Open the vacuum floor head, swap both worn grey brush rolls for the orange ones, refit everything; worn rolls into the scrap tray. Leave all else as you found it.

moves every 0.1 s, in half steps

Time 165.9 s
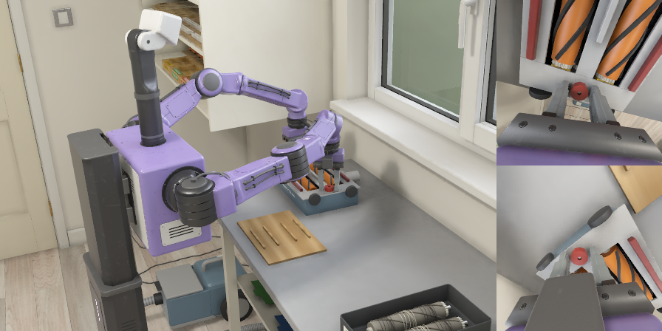C523 R550725712500600500401500515038e516666635 L530725773500600500413500451038e457641744

hold
R498500500500500500500 L500498500500500500500
R498500500500548500500e500504498 L500498500500548500500
R498500500500594500495 L500498500500594500495
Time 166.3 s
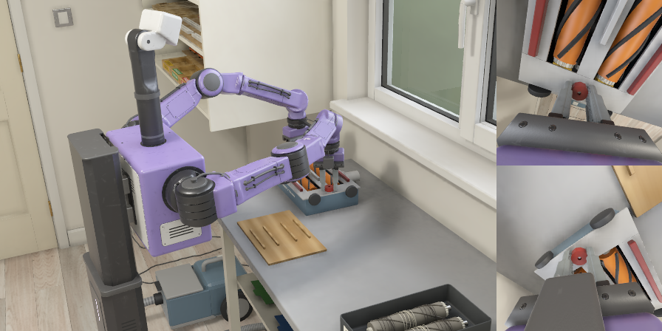C523 R550725712500600500401500514028e516666635 L530725773499600500414499450027e457641743

R498500500500630500500 L500498500500630500500
R500500500500644500500 L500498500500644498500e482514532
R500500500502646500500 L500498500500648498500
R500500500502648500500 L500498500498648500500
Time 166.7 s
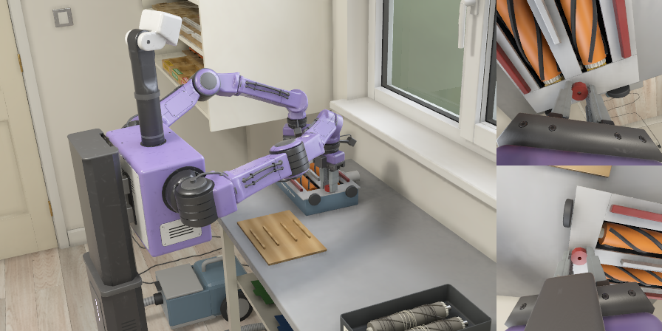C523 R550725712500600500437500578027e516664636 L530725773500600500403499523027e455643748

R500500500500648500500e496488501 L500498500500648500500
R500500500500648500500 L500498500500648500500
R500500500500648500500 L500498500500648500500
R500500500500648500500 L500498500498648500500e486526525
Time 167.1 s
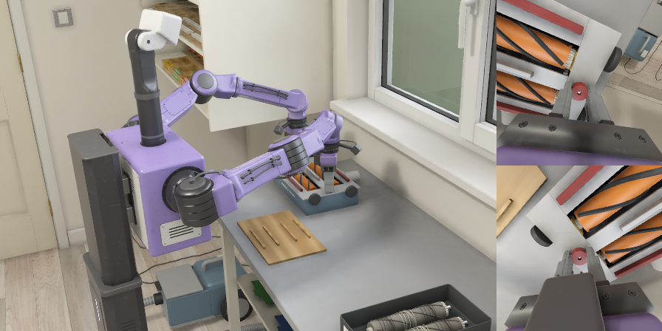C523 R550725712500600500525500597027e515662636 L530725773500600500461499592027e453646751

R500500500500648500500 L500498500498648500500
R500500500500648500500 L500498500498648500500
R500500500500648500500e493486503 L500498500500648500500
R500500500500650500500 L500498500500648500500
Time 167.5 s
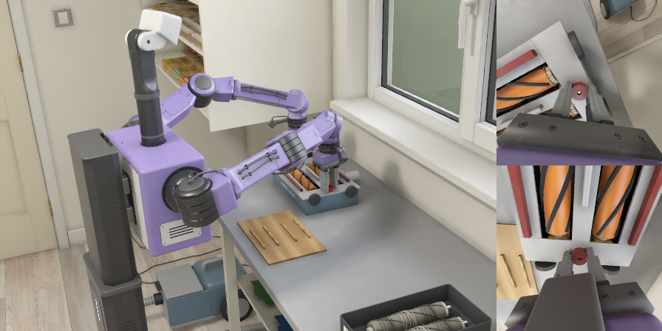C523 R550725712500600500583500555027e514659637 L530725773499600500532500595027e451650755

R500500500500650500500 L500498500498648500500
R500500500500648500500 L500498500498648500500e489528516
R500500498500648500500 L500498500498648500500
R500500498500648500500 L500498500498648500500
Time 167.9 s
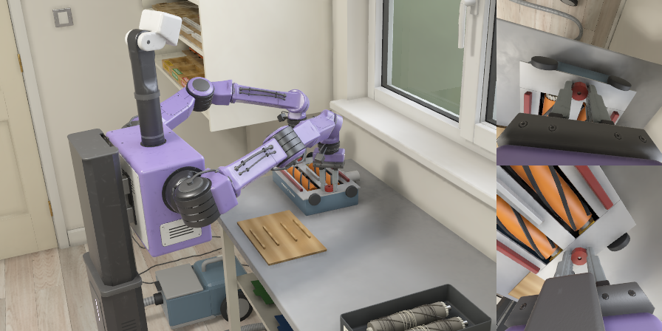C523 R550725712500600500594500465027e513657638 L530725773500600500595500530027e449654757

R500498498500648500500e494488503 L500498500498648500500
R500498500500648500500 L500498500500648500500
R500498500500648500500 L500498500500648500500
R500498500500648500500 L500498500500648500500e494524509
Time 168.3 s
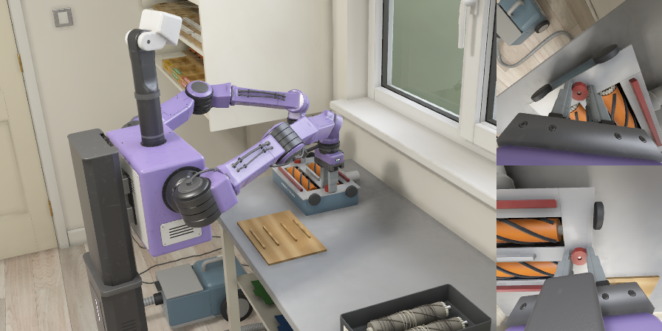C523 R550725712500600500547500412027e511655639 L530725773500600500591500459027e448657759

R500498500500648500500 L500498500500648500500
R500498500500648500500 L500498500500648500500
R500498500500648500500 L500498500500648500500e495524507
R500498500500642500500 L500498500498642500500
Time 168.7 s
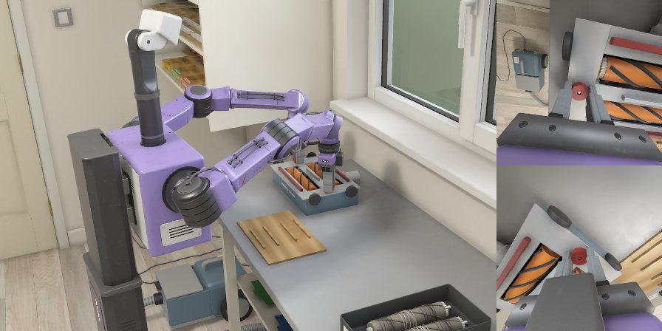C523 R550725712500600500456500410027e509653641 L530725773500600500521500402027e448661760

R500498500500602500500 L498498500500602500500
R500498500500558500500 L498498500500558500500
L498498500500520500500
hold
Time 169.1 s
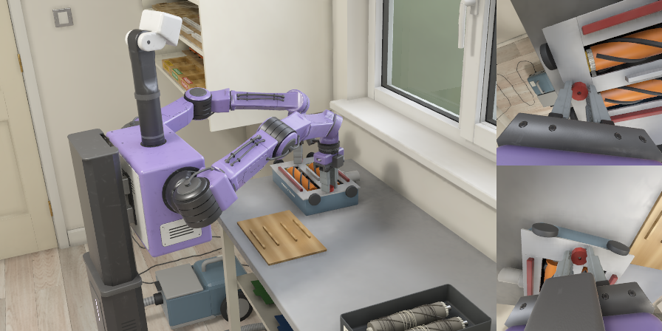C523 R550725712500600500428500431027e507652642 L530725773500600500486500401027e447663761

hold
hold
R500498500500492500511 L500498500500494500511
R500500500500480500500 L500498500500480500500
R500500500500442500500 L500498500500442500500
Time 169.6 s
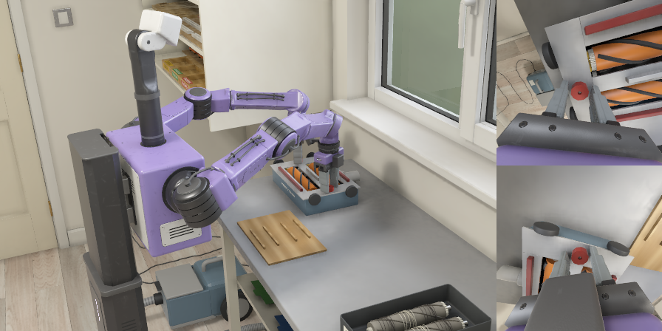C523 R550725712500600500432500427038e507652642 L530725773500600500491500400038e447662761

R498502498500402500500 L500500498500400500500e502490498
R500500498500368500500e518510488 L500502498500370500500
R500500498500356500500 L500500498500356500500
R500500500500352500500 L500500498500352500500
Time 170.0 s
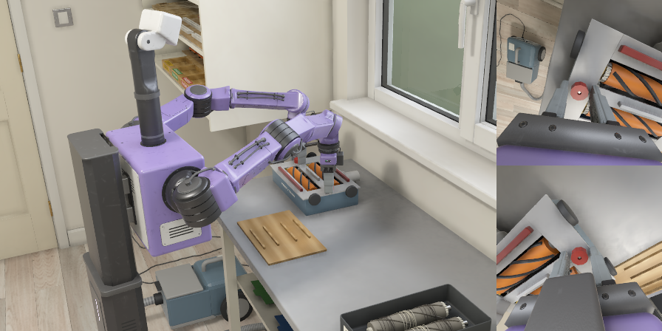C523 R550725712500600500485500401038e510653640 L530725773500600500548500413038e448660760

R500500500500352500500 L500500500500352500500
R500500500500352500500 L500500500500352500500
R500500498500352500500 L500500500500352500500e504480491
R500500498500352500500 L500498500500350500500
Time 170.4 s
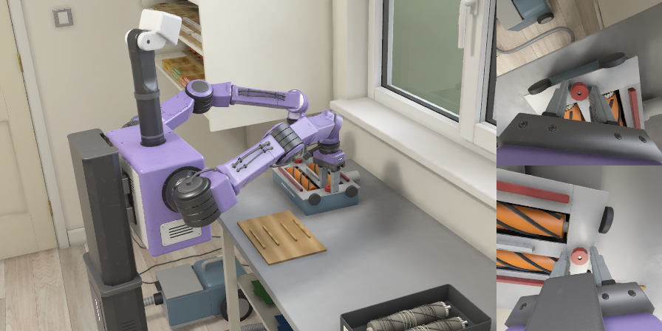C523 R550725712500600500571501429038e511655639 L530726773500600500599500488038e449656759

R500500498500350500500e514518489 L500498498500350500500
R500500500500350498500 L500498500500352500500
R500498500500350498500 L498500500500352500500
R500500500500352498500 L500500500500352500500e508480486
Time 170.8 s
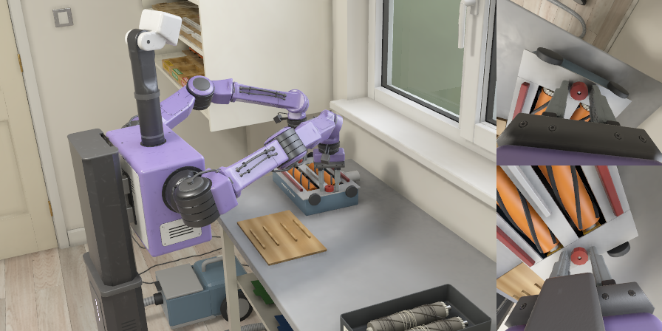C523 R550725712500600500600500506038e513657637 L530725773500600500576500565038e450652757

R498500500500352500500 L500498500500352500500
R500500500500352500500 L500500498500352500500
R500500500500352500500 L500498500500352500500
R502500500500352500500e509520494 L500500498500350500500e511480482
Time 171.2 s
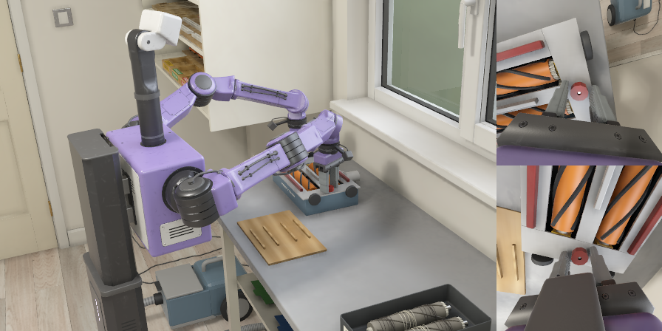C523 R550725712500600500563500578038e514659637 L530726773500600500502500600038e451649754

R500500500500352500500 L500498500500350500500
R500500500500352500500 L500500500500352500500
R500500500500352500500 L500500500500352500500
R500500500500350500500 L500500500500352500500e512484479
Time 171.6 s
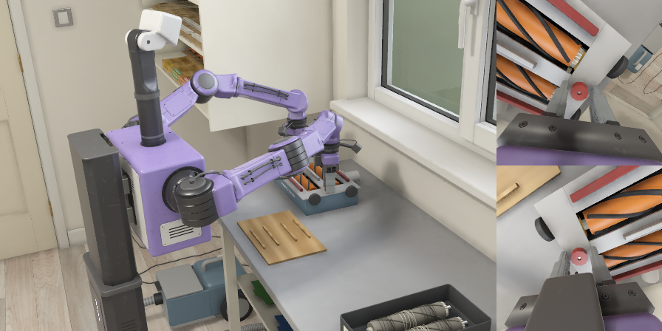C523 R550725712500600500485500599038e515662636 L530726773500600500427500568038e453645751

R500500500500358500500 L500498500500358500500
R500500500500392500500e503516493 L500498500500392500500
R500500500500434500482 L498498500500434500482
hold
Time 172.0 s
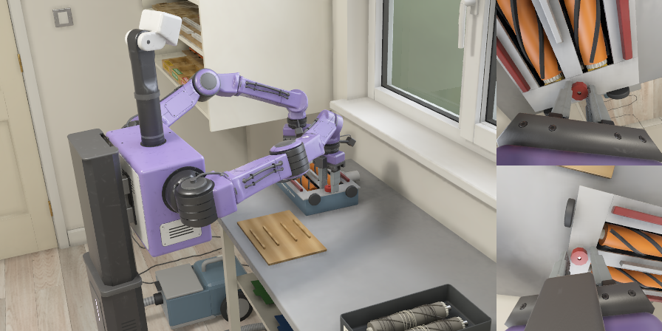C523 R550725712500600500433500574027e516665636 L530725773500600500401500517027e455643748

R500500500500500500500 L500500500500500500500
R498500500500544500500 L500500500500544500500
R498500500500588500500 L500500500500588500500
R498500500500620500500 L500500500500620500490
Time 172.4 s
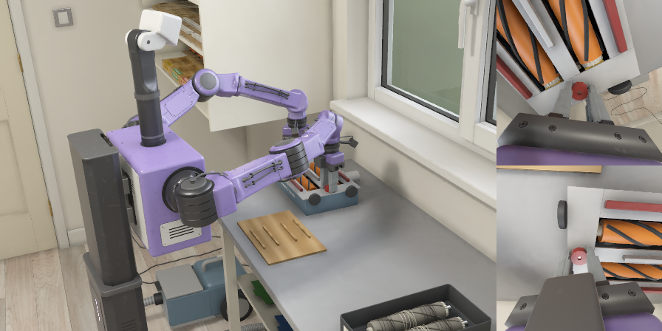C523 R550725712500600500446500584027e516664636 L530725773500600500406500534027e455644748

R498500500500634500490 L500500500500634500500
R498498500500638500500e500486500 L500500500500638500500e484522525
R498498500500638500500 L500500500500638500500
R500498500500638500500 L500498500498638500500
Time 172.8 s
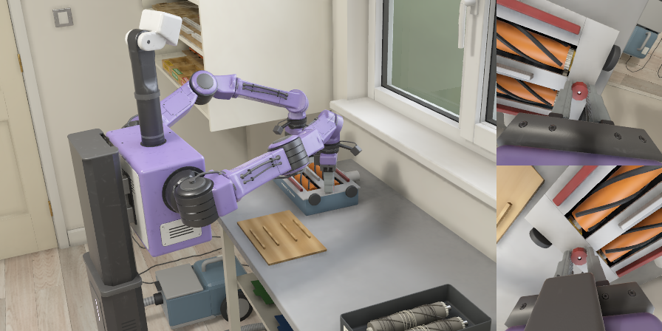C523 R550725712500600500529500596027e515662636 L530725773500600500464500593027e452646752

R500498500500638500500 L500498500498638500500
R500498500500638500500 L500498500498638500500
R500498500500638498500e494486503 L500498500498638500500
R500498500500638500500 L500498500498638500500
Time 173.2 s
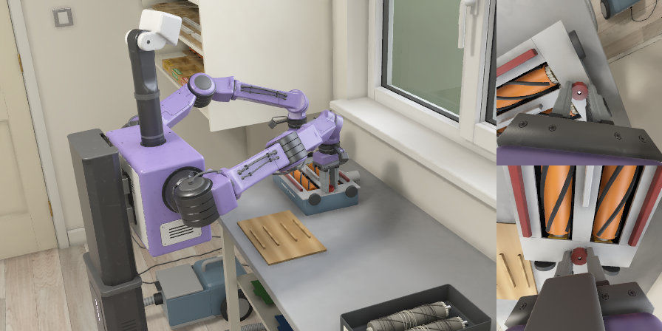C523 R550725712500600500588500548027e514659637 L530725773500600500540500592027e451649755

R500498500500640500500 L500498500498640500500e489528518
R500498500500640500500 L500498500498640500500
R500498500500640500500 L500498500498640500500
R500498500500638500500 L500498500500638500500
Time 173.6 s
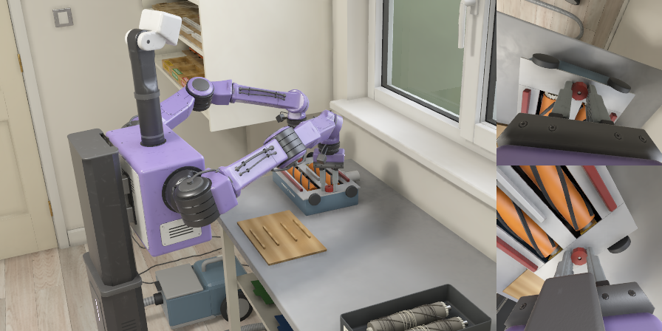C523 R550725712500600500596500472027e513657638 L530726773500600500593500536027e449653758

R500498500500634500500 L500498500500634500500
R500498500500612500500e493492505 L500498500500610500500
R500498500500584500500 L500498500500584500500
R500498500500562500500 L500498500500562500500
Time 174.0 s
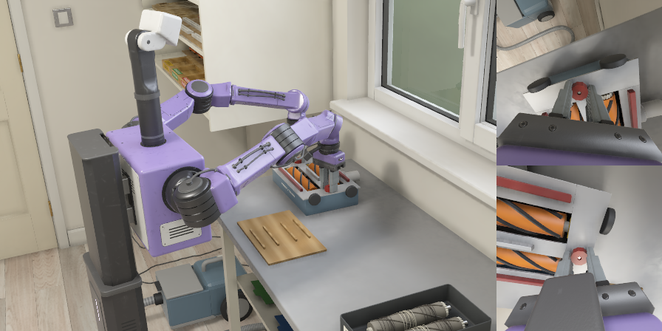C523 R550725712500600500563501422027e512655639 L530726773500600500597500477027e449656759

R500498500500552500500 L500498500500554500500
R500498500500552500500 L500498500500550500500e497512505
R500498500500550500500 L500498500500550500500
R500498500500552500500 L500498500500550500500
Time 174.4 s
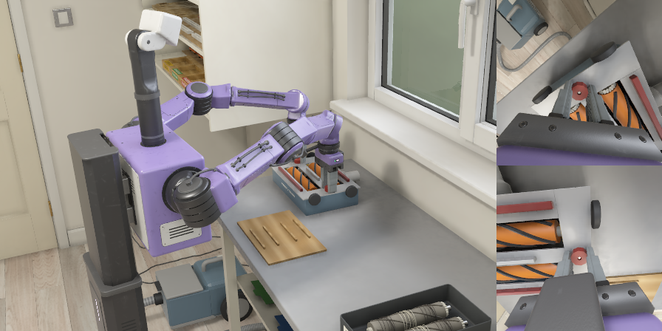C523 R550725712500600500538501408027e511654639 L530726773500600500587500450027e448658759

R500498500500550500500 L500498500500550500500
R500498500500552500500 L500498500500550500500
R500498500500550500500 L500498500500550500500
R500500500500500500500 L500500500500500500500
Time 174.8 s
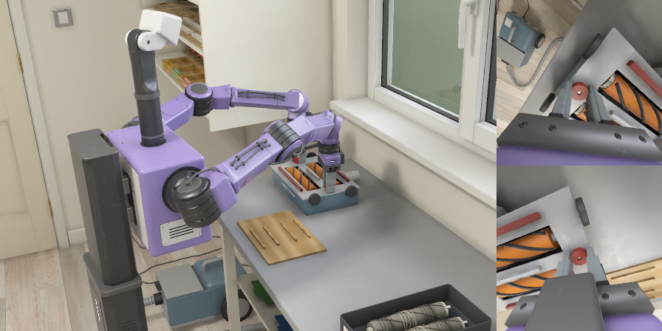C523 R550725712500600500512501401027e510654640 L530726773500600500570500429027e448659760

hold
hold
hold
hold
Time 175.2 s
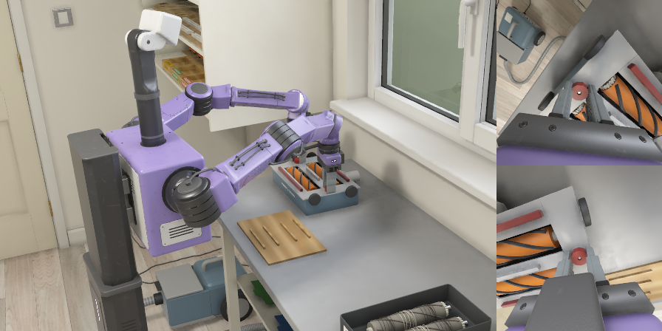C523 R550725712500600500520500402027e510654640 L530726773500600500576500435027e448658759

L500500500500500500500
L500500500500514500500
L500500500500530500500
L500500500500546500500
L500500500500550500500
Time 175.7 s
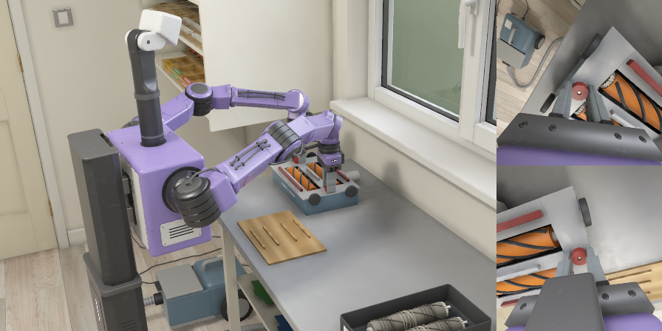C523 R550725712500600500521500402027e510654640 L530726773500600500568500427027e448659760

L500500500500542500500
L500500500500532500500
L500500500500526500500
L500500500500524500500
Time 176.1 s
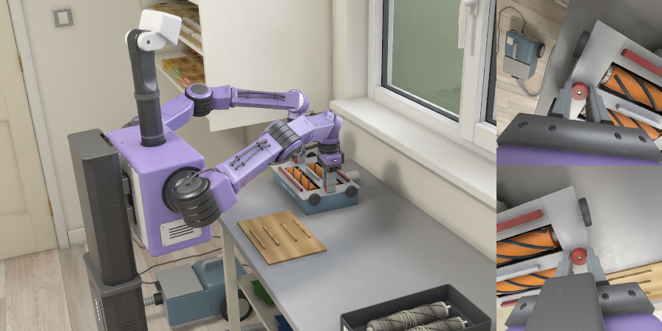C523 R550725712500600500521500402027e510654640 L530726773500600500554500416027e448659760

R500500500500500500500 L500500500500498500500
hold
hold
hold
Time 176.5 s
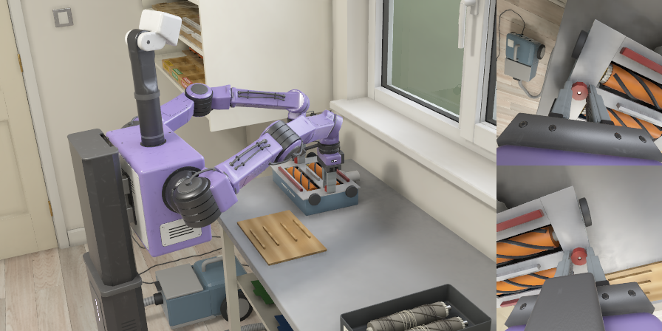C523 R550725712500600500521500402027e510654640 L530726773500600500552500415027e448659760

hold
R500500500500500500513 L500500500500494500513
R500496500 L500496500
R500472498 L500472500
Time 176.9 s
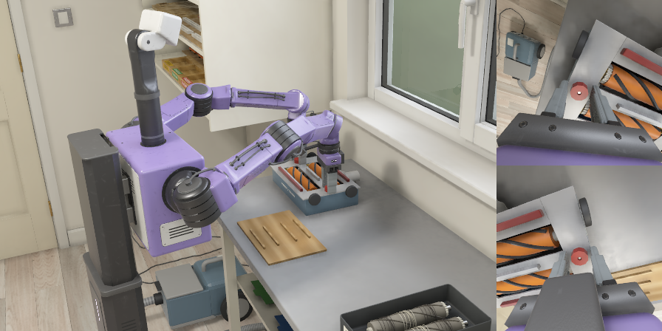C523 R550725712500600500521500402040e510654640 L530726773500600500553500415040e448659760

R499444494 L493440497
R494412477 L476408492500496500500
R489398453498498500500 L451392487500492500500
R481406420498496500500 L419402479500486500500e411446537
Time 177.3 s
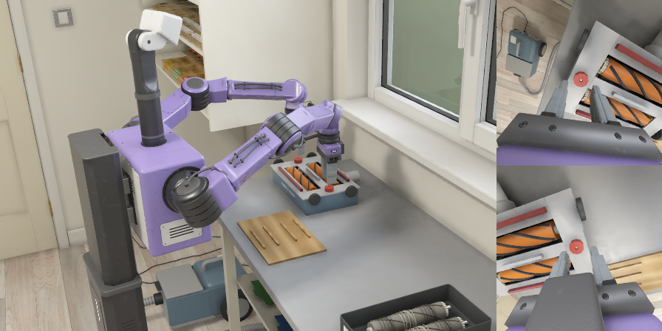C523 R550714710500600500521500402040e510645636 L527714772500600500556500417040e444653761

R474426393498492500500 L393420472500480500500e386452544
R468446376500492500500e510392370 L374440467500476500500e372466545
R465458368500490500500e503408365 L367450466500474500500e367476538
R464462366500490500500e497424364 L365456465498474502500e369488531
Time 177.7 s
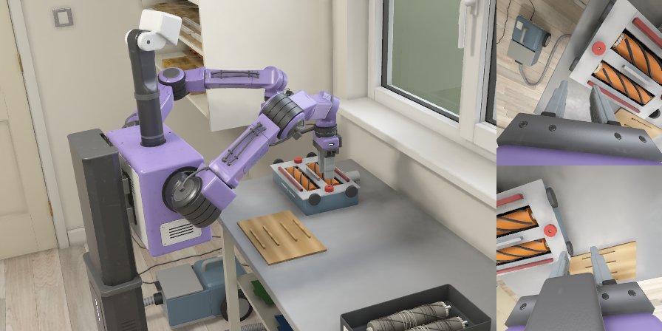C523 R545704692501600500525500403040e511627617 L509702768501600500566500424040e425646768

R464466364498490500500 L369460466498476502500
R466466366498492502500 L388466470498480502500
R467468372498492502500 L412474476498484502500
R473474391498494502500 L446486486
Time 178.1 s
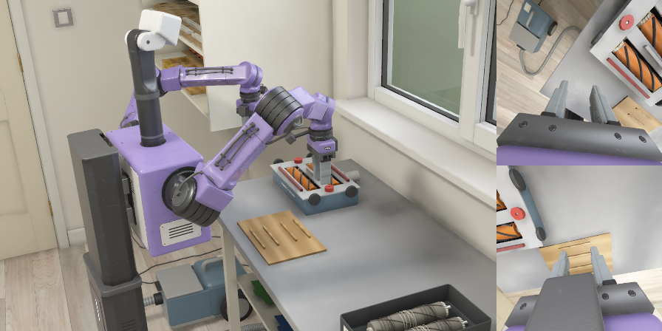C523 R540698670501600501530500405040e508618596 L490696763501600500574499433040e406646771

R480480414498494502500e484486416 L474494491
R488490447
L498502500
R499500492
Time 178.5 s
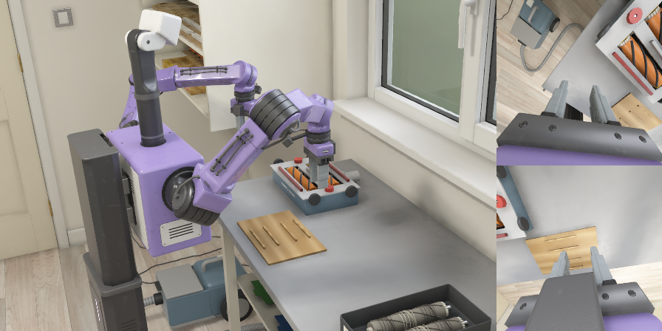C523 R537695659500600501533501406040e506616585 L487695761500600500576500435040e404646771

hold
hold
hold
hold
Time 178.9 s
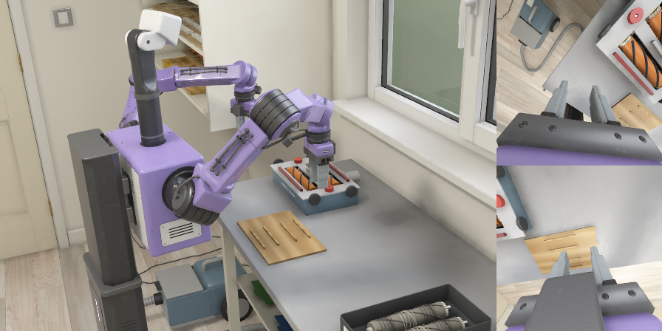C523 R537695659500600500533500405040e506616585 L487695762500600500576500434040e404646771

hold
hold
hold
hold
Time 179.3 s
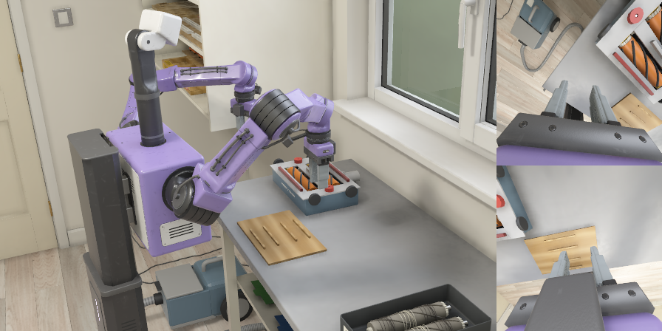C523 R537695659500600500533500405040e506616585 L487695762500600500576500434040e404646771

hold
hold
hold
hold
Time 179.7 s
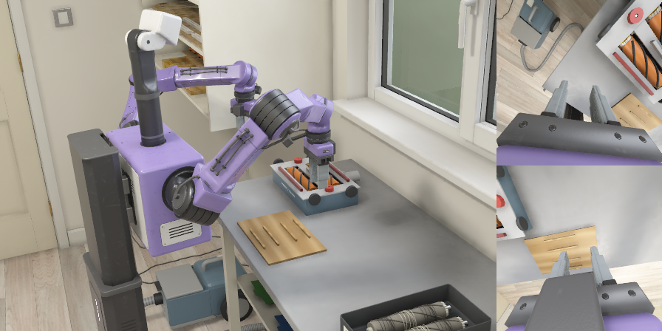C523 R537695659500600500533500405040e506616585 L487695762500600500576500434040e404646771

done
